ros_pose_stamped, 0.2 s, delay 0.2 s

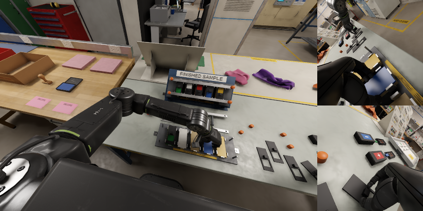R 330 -629 897, 0 0 -100, 45 -89 0, 14, tips 13 21 104, 13 58 105, 5 37 62, -9 33 56, -18 33 49. L 345 -179 908, 3 -2 -100, 0 100 -2, 35, tips 12 -15 104, 19 -63 105, 5 -63 105, -9 -36 47, -18 -35 42. Base. Camera 126 13 1425, 60 14 -79, 22 -97 0
right_pose: {position: {x: 0.3300, y: -0.6294, z: 0.8972}, orientation: {x: -0.973, y: -0.232, z: 0.001, w: 0.000}}
right_gripper: {position: 0.0136}
right_thumb: {thumb_x: 0.0129, thumb_y: 0.0211, thumb_z: 0.1042}
right_index: {index_x: 0.0127, index_y: 0.0580, index_z: 0.1053}
right_middle: {middle_x: 0.0051, middle_y: 0.0367, middle_z: 0.0623}
right_ring: {ring_x: -0.0085, ring_y: 0.0334, ring_z: 0.0559}
right_little: {little_x: -0.0183, little_y: 0.0331, little_z: 0.0494}
left_pose: {position: {x: 0.3448, y: -0.1791, z: 0.9075}, orientation: {x: 0.000, y: 1.000, z: -0.008, w: 0.017}}
left_gripper: {position: 0.0351}
left_thumb: {thumb_x: 0.0124, thumb_y: -0.0151, thumb_z: 0.1042}
left_index: {index_x: 0.0192, index_y: -0.0627, index_z: 0.1054}
left_middle: {middle_x: 0.0049, middle_y: -0.0629, middle_z: 0.1054}
left_ring: {ring_x: -0.0086, ring_y: -0.0364, ring_z: 0.0470}
left_little: {little_x: -0.0184, little_y: -0.0353, little_z: 0.0423}
base: {forward: 0.0000, left: 0.0000, turn_left: 0.000}

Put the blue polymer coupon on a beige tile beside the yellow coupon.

right_pose: {position: {x: 0.3306, y: -0.6292, z: 0.8974}, orientation: {x: -0.973, y: -0.232, z: 0.001, w: 0.000}}
right_gripper: {position: 0.0099}
right_thumb: {thumb_x: 0.0128, thumb_y: 0.0241, thumb_z: 0.1042}
right_index: {index_x: 0.0127, index_y: 0.0540, index_z: 0.1053}
right_middle: {middle_x: 0.0047, middle_y: 0.0371, middle_z: 0.0617}
right_little: {little_x: -0.0179, little_y: 0.0331, little_z: 0.0492}
left_pose: {position: {x: 0.3456, y: -0.1793, z: 0.9069}, orientation: {x: 0.000, y: 1.000, z: 0.001, w: 0.015}}
left_gripper: {position: 0.0201}
left_thumb: {thumb_x: 0.0132, thumb_y: -0.0225, thumb_z: 0.1037}
left_index: {index_x: 0.0193, index_y: -0.0580, index_z: 0.1048}
left_middle: {middle_x: 0.0050, middle_y: -0.0588, middle_z: 0.1048}
left_ring: {ring_x: -0.0089, ring_y: -0.0358, ring_z: 0.0469}
left_little: {little_x: -0.0181, little_y: -0.0354, little_z: 0.0422}
base: {forward: 0.0000, left: 0.0001, turn_left: 0.000}
